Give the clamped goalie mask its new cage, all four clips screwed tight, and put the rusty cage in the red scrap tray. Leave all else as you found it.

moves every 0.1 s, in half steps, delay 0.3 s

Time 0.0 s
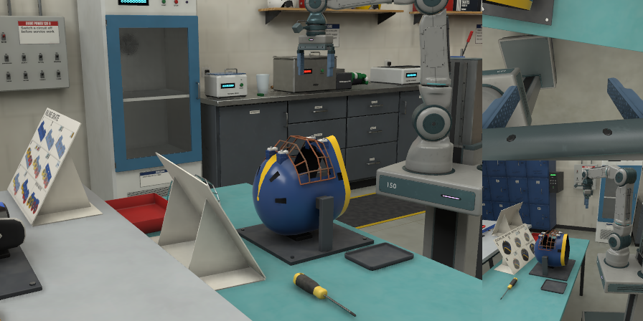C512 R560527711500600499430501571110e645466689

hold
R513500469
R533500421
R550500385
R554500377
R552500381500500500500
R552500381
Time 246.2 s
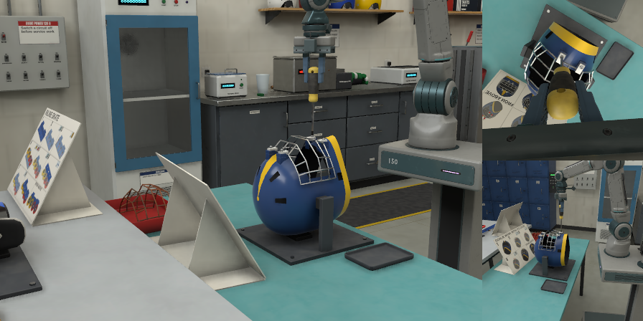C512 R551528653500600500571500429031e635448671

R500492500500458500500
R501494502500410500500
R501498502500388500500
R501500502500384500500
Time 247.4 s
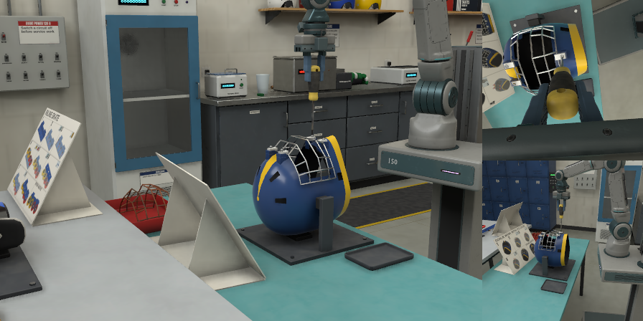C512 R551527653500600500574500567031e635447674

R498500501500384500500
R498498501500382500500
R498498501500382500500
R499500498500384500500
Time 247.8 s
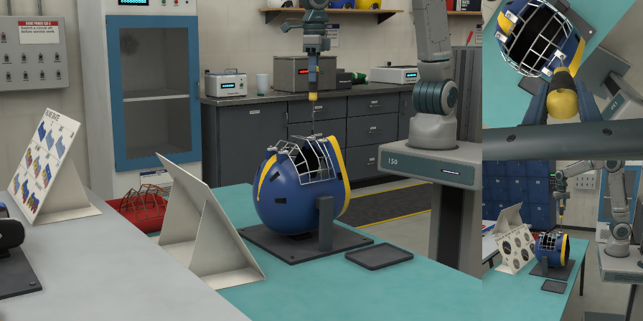C512 R551527653500600500509500600031e635447674

R499500498501384502500
R499500498501384502500
R499500498500384500500
R499500498500384500500
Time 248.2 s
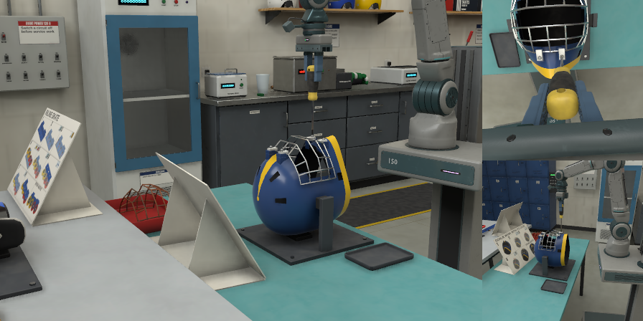C512 R550527653500600500423500564031e634447675

R499500498500384500500
R502498499500390500500
R500498500500430500500
hold
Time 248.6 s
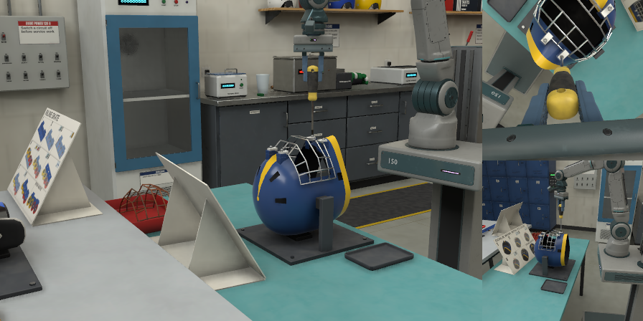C512 R550527653500600499401500484031e634447675

hold
R500500500500500500500
hold
hold
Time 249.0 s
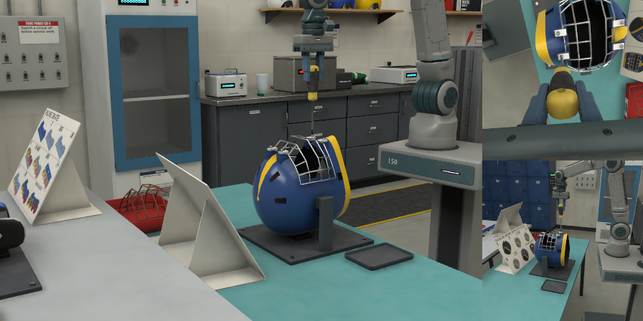C512 R550527653500600499411500454031e634447675

R500502500
R501504502
R501510502
R500514503500508500500
R498510501500546500500
R498510501502590499500
R500510500502612499500
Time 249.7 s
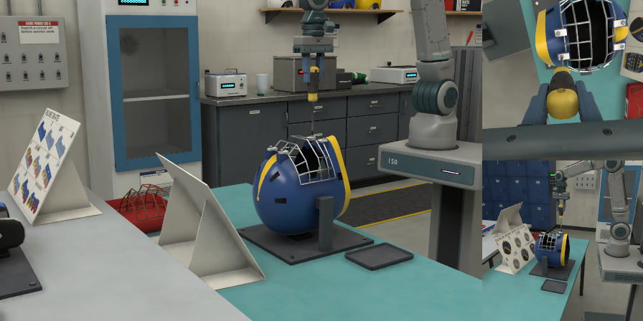C512 R550528653500600499410500456031e634447675

R501510502500618500500
R503510503500618500500
R501510502500618500500
R500510500502618499500
